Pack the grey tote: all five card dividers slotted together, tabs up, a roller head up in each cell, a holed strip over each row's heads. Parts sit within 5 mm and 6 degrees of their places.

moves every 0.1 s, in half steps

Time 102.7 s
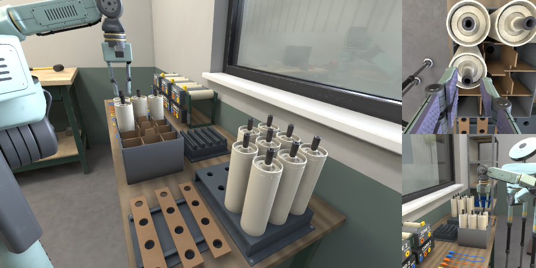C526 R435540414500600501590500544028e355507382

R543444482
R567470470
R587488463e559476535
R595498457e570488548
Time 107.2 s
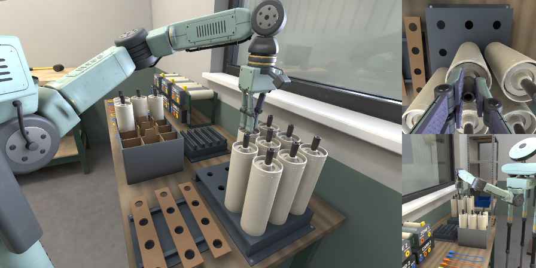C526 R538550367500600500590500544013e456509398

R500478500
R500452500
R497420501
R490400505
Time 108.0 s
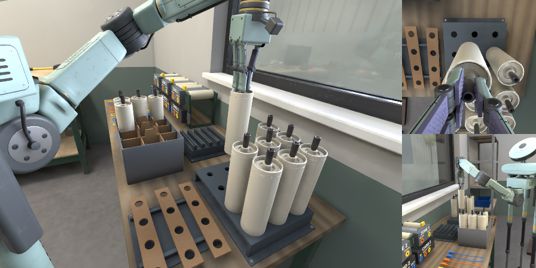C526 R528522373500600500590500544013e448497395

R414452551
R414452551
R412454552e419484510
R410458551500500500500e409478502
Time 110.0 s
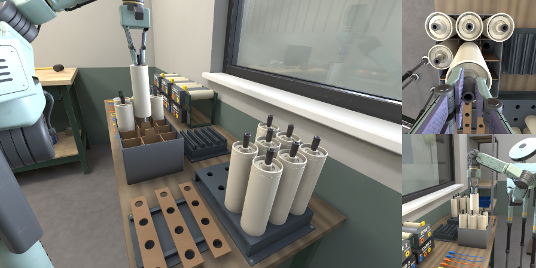C526 R449517422499600500590501544013e375496391

hold
hold
R499508497
R499518497
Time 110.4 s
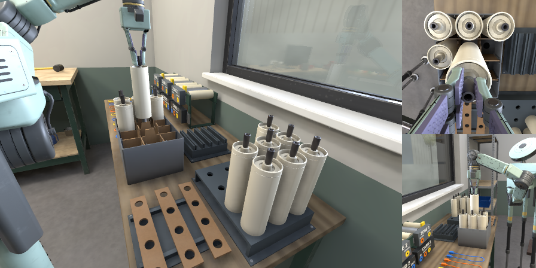C526 R449519422499600501590500544013e374497391

R498524499
R500524500
R500524500
R500524500
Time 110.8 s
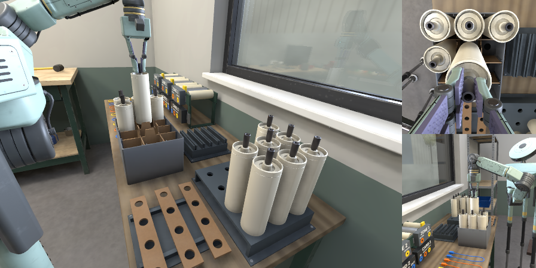C526 R449524422499600501590500544013e373500392

R498524499
R501524498
R501522498
R500526500
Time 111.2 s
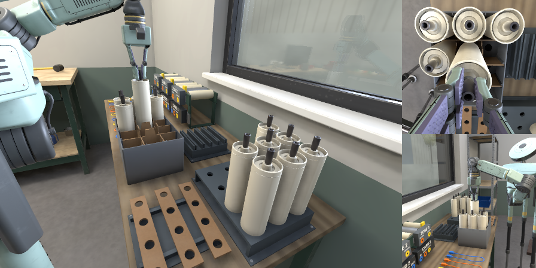C526 R449530421499600501590500544013e371502392

R498536499
R500548500
R500560500
R500568500e483526504
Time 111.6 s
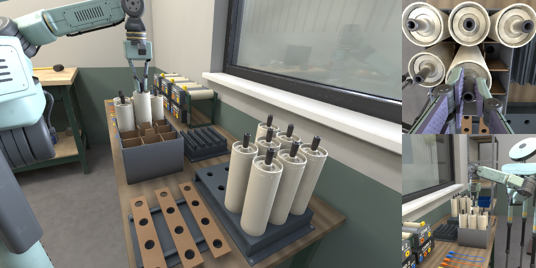C526 R449542422499600501590500544013e368507394

R498560499
R501546498500500500515
R500524500
R500506500
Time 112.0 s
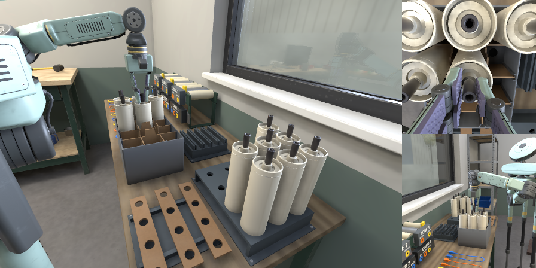C526 R449550422500600501590500544020e366511394

hold
hold
hold
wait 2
R500478500
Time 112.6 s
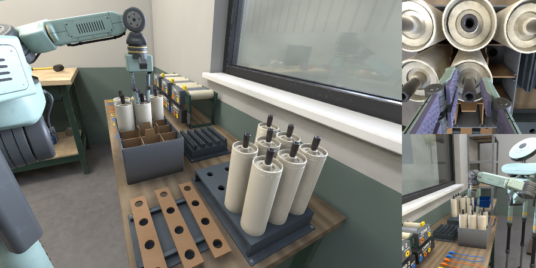C526 R449550422499600501590500544028e366511394

R500454500
R506434496
R518428492
R543446482
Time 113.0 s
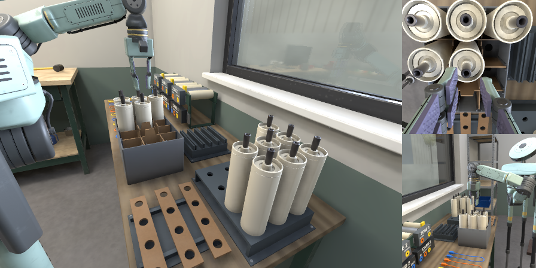C526 R452536420500600501590500544028e369506394

R569468471
R587488463
R597498460e577486529
R599502459e583500536
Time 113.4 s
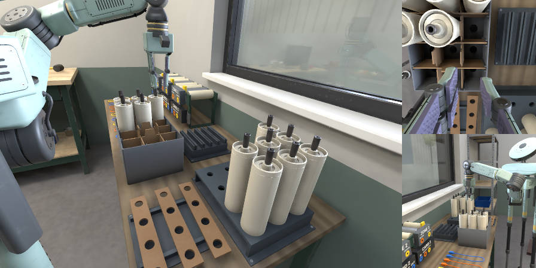C526 R471534412499600501590501544028e384500398

R600502457
R600502457e591502526
R600502457e597512526
R600504457
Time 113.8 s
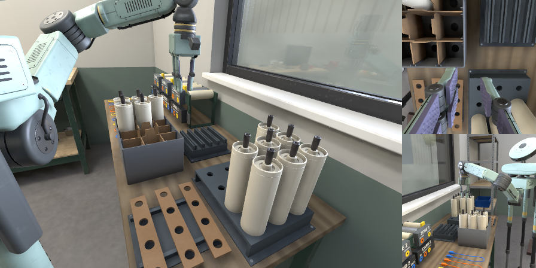C526 R492534403499600500590501544028e404501404

R600502457
R601500455499500497500e600504502
R598500456e602520502
R600502457e604514492
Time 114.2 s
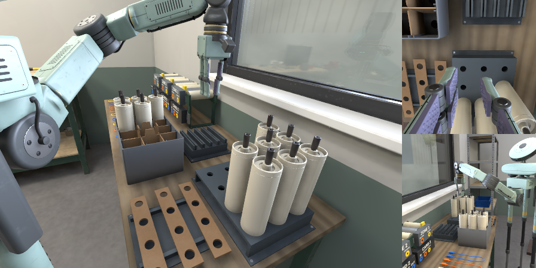C526 R514534393499600500590501544028e426501405

R600502457
R600502457
R602502457
R599502459
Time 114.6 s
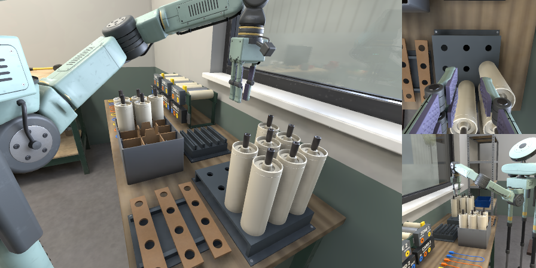C526 R536535384499600500590501544028e449502398

R597502460
R587504463
R572510469
R545520483
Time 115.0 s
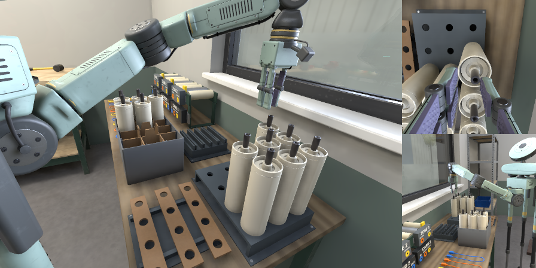C526 R553537375499600500590501544028e467504387

R521528495
R506520500
hold
hold
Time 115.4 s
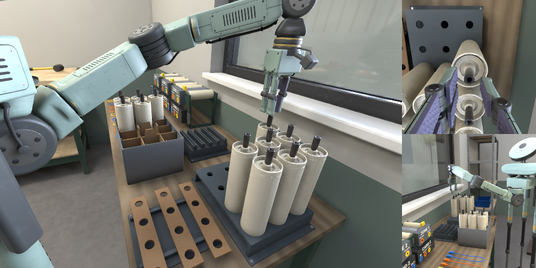C526 R554540375500600500590500544028e469506387

R499520502
R499542502
R499550502
R500540500
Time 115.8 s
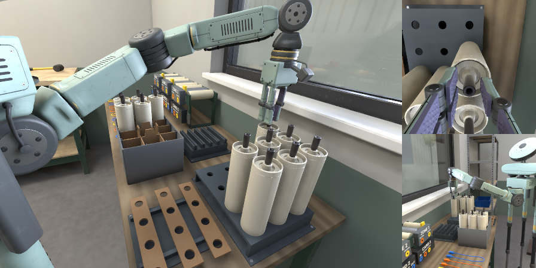C526 R554547375500600500590500544028e468509389

R501524498
hold
hold
R500498500500500500472
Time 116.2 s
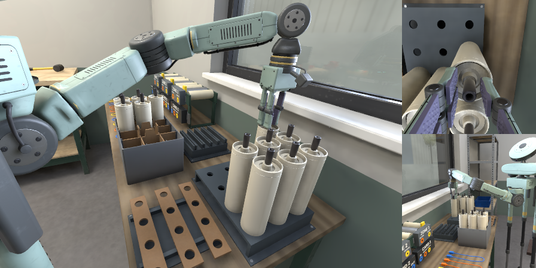C526 R554550375500600500590500544028e468510390

hold
R500500500
hold
hold
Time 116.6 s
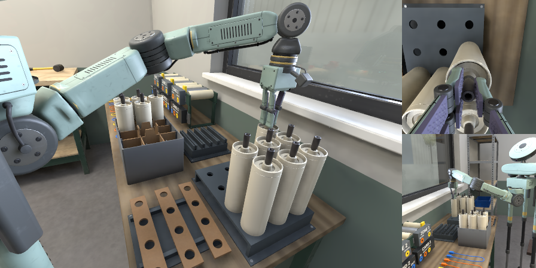C526 R554550375500600500590500544013e468510390

hold
hold
hold
hold
hold
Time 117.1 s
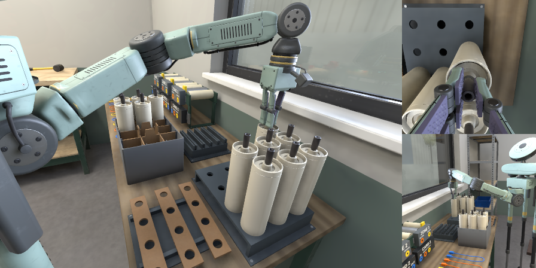C526 R554550375500600500590500544013e468510390

R500478500
R500450500
R496418500
R487398506
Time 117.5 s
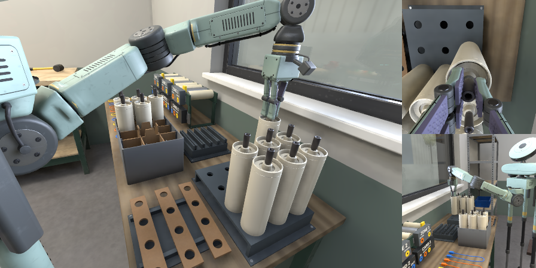C526 R554541375499600500590501544013e469506387

R466408521
R442430534
R419452549
R408466555
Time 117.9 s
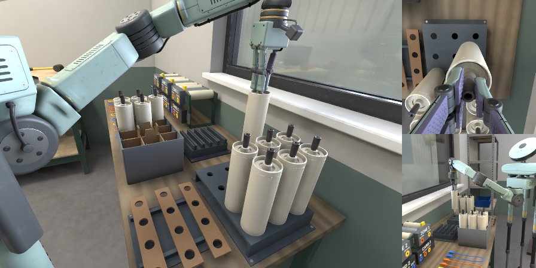C526 R542525382500600500590500544013e459499390

R406474556
R404474555
R404474555
R404474555
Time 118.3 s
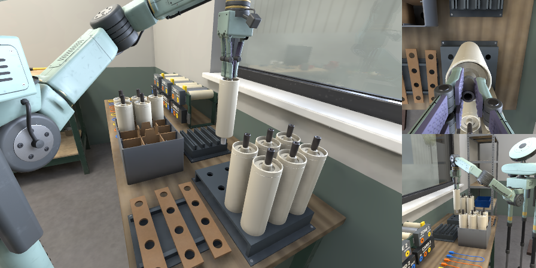C526 R522520395500600500590500544013e440496398

R406474556
R405474558
R406476556501500503500e418488503
R404478555e417482494
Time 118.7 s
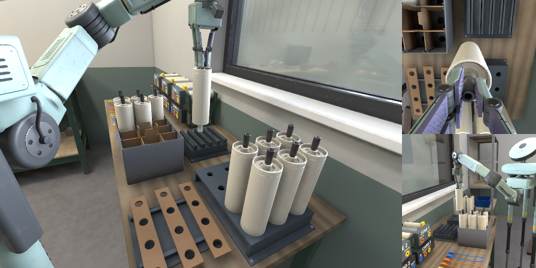C526 R502514407500600500590500544013e422495401

R404482555e416486491
R403490557e417494492
R401496558e419496488
R404498555e426498487
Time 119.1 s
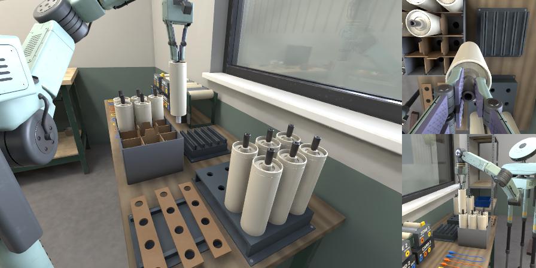C526 R481512419500600501590500544013e403493399

R412500552e435500486
R428504543e449504489
R453518529e461510496
R475526514e474514501
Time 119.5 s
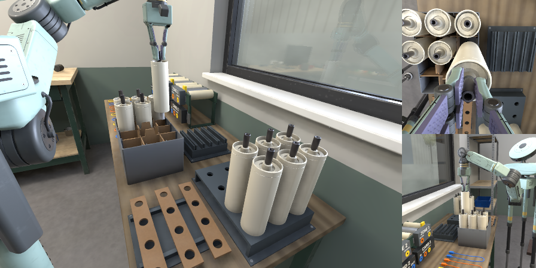C526 R465514428500600501590500544013e391494397

R492520505e489510502
hold
hold
hold
hold
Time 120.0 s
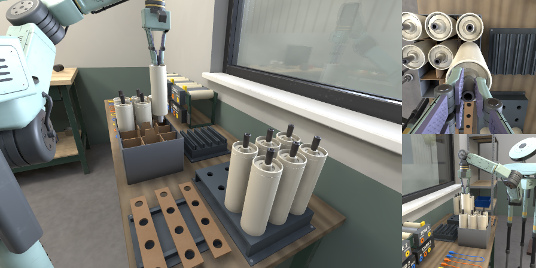C526 R464517429499600501590500544013e390496398

R501508498
R501518496
R500524496
R499524497
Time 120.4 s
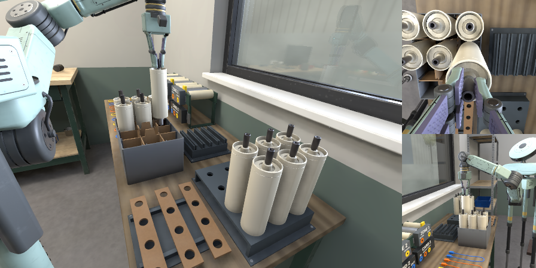C526 R464521429499600501590500544013e388497398

R500524500
R500524500
R500524500
R500524500
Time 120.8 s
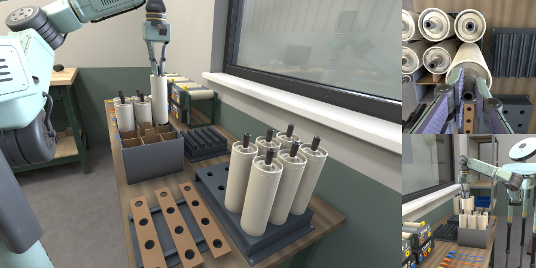C526 R464527429499600501590500544013e386500399

R500524500
R500526500
R500536500
R500548500
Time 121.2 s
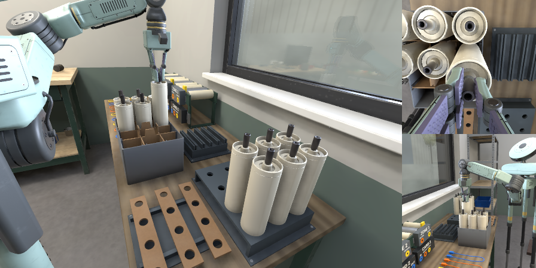C526 R464533429499600501590500544013e385503400

R498560499
R501566498
R500560500
R500546500500500500515
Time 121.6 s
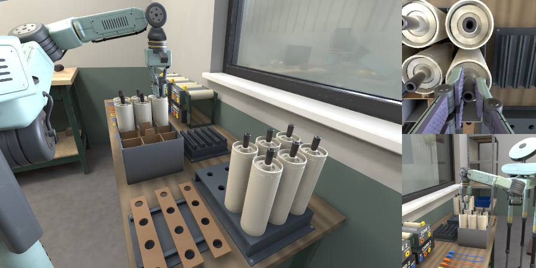C526 R464547429499600501590500544013e381510402

R498524499
hold
R500500500
hold
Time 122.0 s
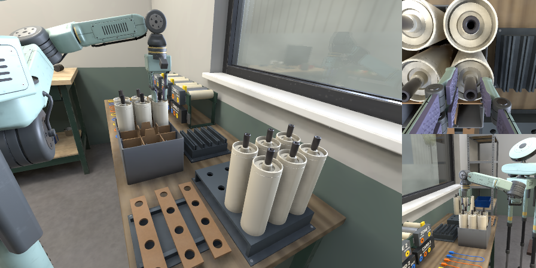C526 R464550429499600501590500544028e381511403

hold
hold
hold
R500478500
R501452498
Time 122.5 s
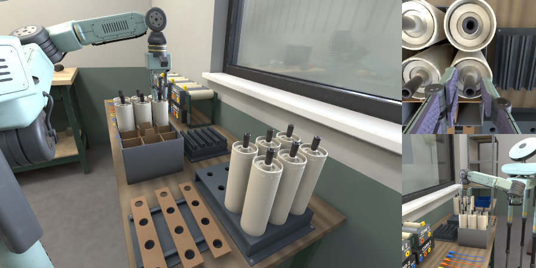C526 R464547429499600501590500544028e381510403

R505430491
R513428482e524458488
R533448459e530460490
R550472436
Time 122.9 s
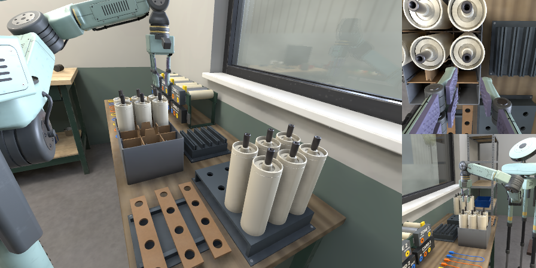C526 R469534422499600501590500544028e386502400

R562492421
R567498414e549494512
R571502409498500499500e559506520
R570502411e564502518
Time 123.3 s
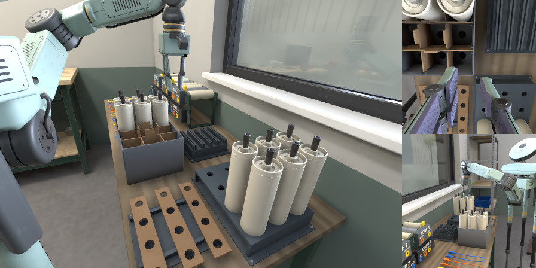C526 R483534404499600501590500544028e396500402

R569502413e572508519
R568502410e577502512
R570504411e578494504
R569500413e587502503
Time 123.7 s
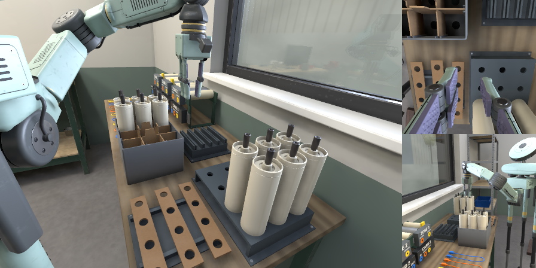C526 R498534384499600501590500544028e412500404

R570500411e591504498
R568502412e592508494
R568502410e596510489
R568502412499500497500e590500478
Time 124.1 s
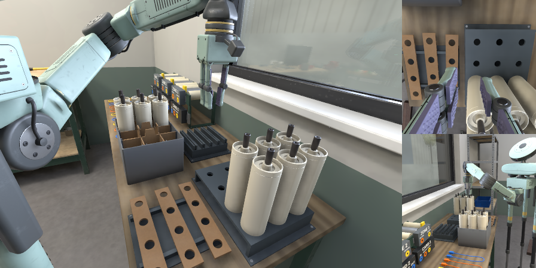C526 R513535365499600501590501544028e433501403

R570502411e589494468
R568502412e598510467
R560504422e587516469
R550510436
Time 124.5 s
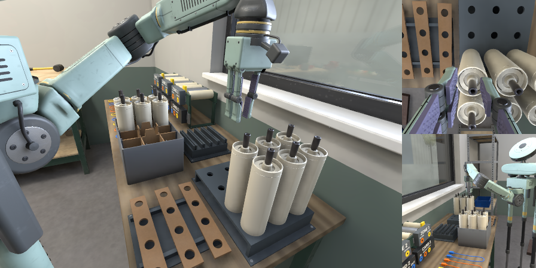C526 R527536347499600500590500544028e454502395

R533522459
R516530480
R504522495
hold
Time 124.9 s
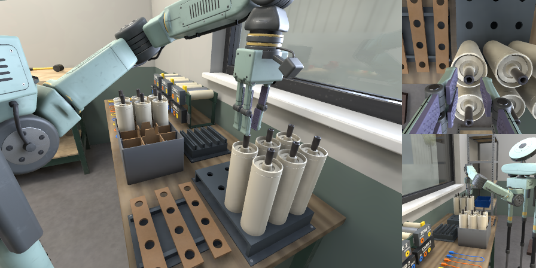C526 R530540343500600500590500544028e459503393

hold
hold
R500520500
R500540500
R500548500
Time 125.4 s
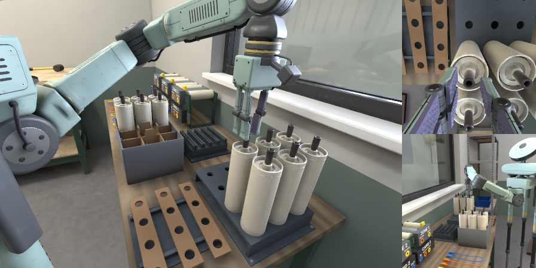C526 R530544343500600500590500544028e459505394

R500542500
R500524500
hold
R500500500
R500500500500500500472
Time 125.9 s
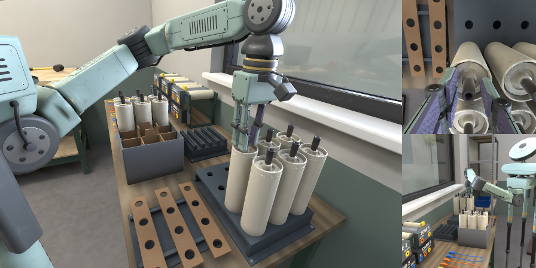C526 R530550343500600500590500544028e459507396

hold
hold
hold
hold
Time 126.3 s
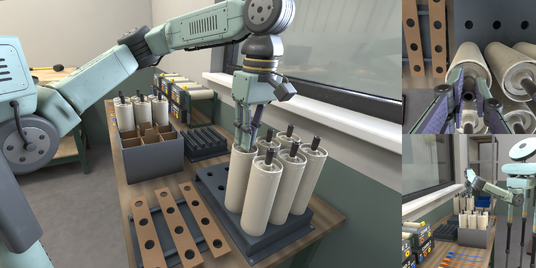C526 R530550343500600500590500544013e459507396

hold
hold
hold
hold
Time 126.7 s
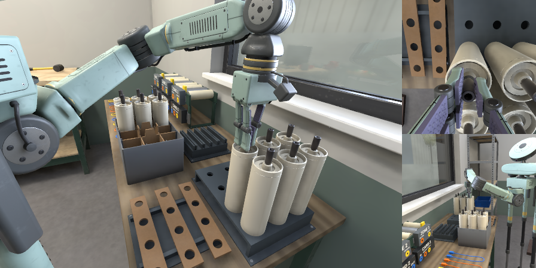C526 R530550343500600500590500544013e459507396

hold
R500478500
R500452500
R497422501
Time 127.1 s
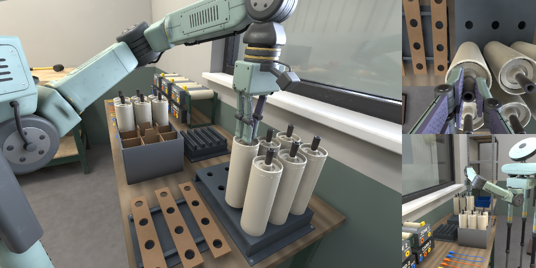C526 R530544343500600500590500544013e459505394

R490404505
R469404518
R449420534
R428442548
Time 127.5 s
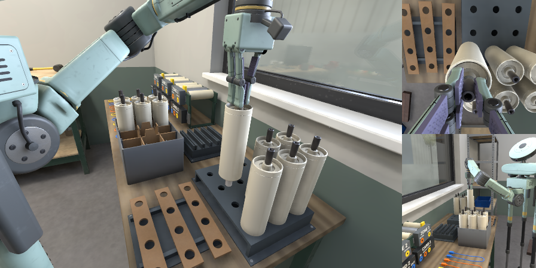C526 R522525348500600500590500544013e453498393

R418458552
R410464556
R410464556499500502500
R412466556e417500522
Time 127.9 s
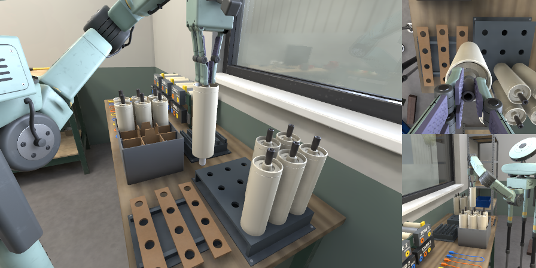C526 R503517360500600500590500544013e436498400

R412466556e402486510
R410464558e388472496
R410464556501500503500e382468483
R410470556e383472475
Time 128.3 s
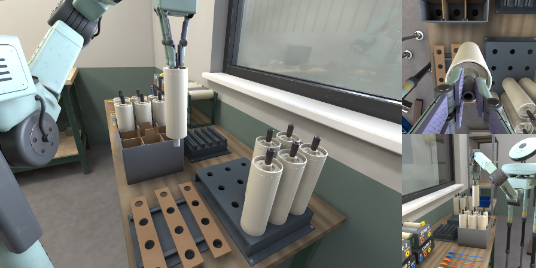C526 R484510372500600500590500544013e413493400

R409478559500500500500e382482472
R406488561e384492469
R404494560e390496462
R408496557e399498455
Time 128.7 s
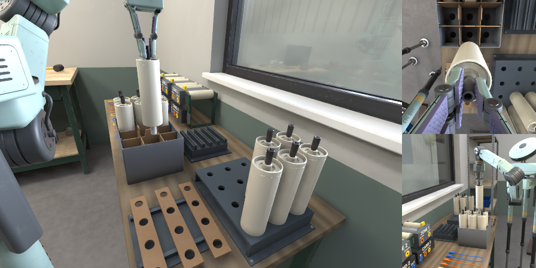C526 R467508384500600500590500544013e388491394

R410498558502500501500e408498450
R409498559e412498445
R415500553e427498449
R435512542501500503500e447506465
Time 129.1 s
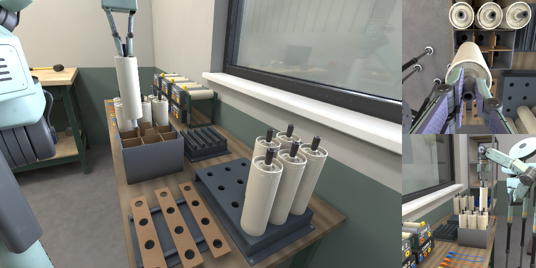C526 R446509397500600500590499544013e370491383

R455530528e464520488
R477540515499500502500e476524502
R493540506
R500522500
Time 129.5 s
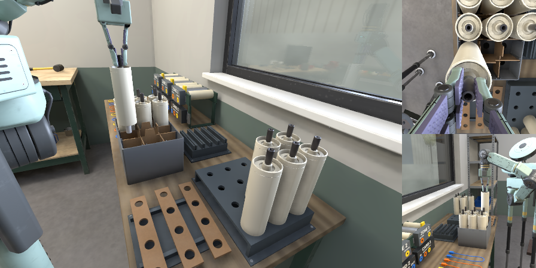C526 R442517400499600500590500544013e363496382

R501506498
hold
hold
R501508498
R501518498
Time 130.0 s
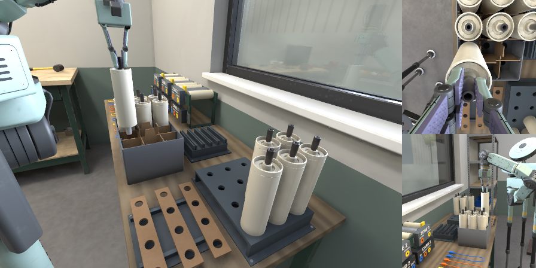C526 R442518399499600500590500544013e363497382

R500524500
R500524500
R501524498
R499524497
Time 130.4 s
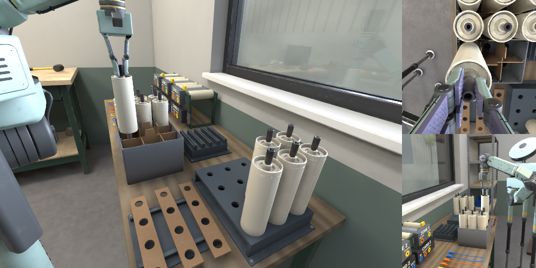C526 R442524399499600500590500544013e361499383

R500524500
R500526500
R500524500
R500526500
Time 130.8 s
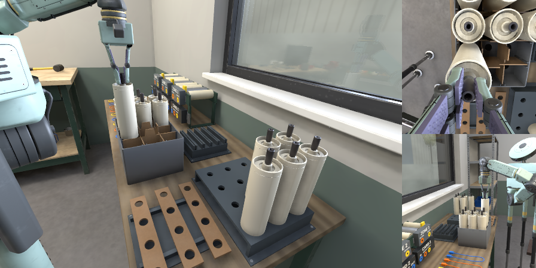C526 R442530399499600500590500544013e360502384

R500536500e490512498
R500548500
R498560499
R500566500
